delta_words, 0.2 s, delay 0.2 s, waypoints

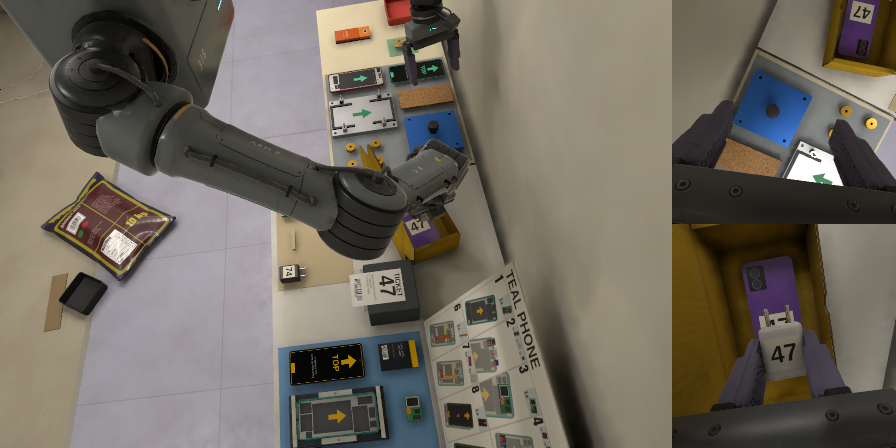R 75 977 609, -6 95 31, 94 -6 35, 38. L 121 845 899, 12 94 -32, -94 0 -35, 94. Base. Camera 1868, -11 85 51, 99 13 0

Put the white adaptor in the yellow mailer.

R left 3 down 12 away 10 close 38 L right 0 tipaway 0 B500500500
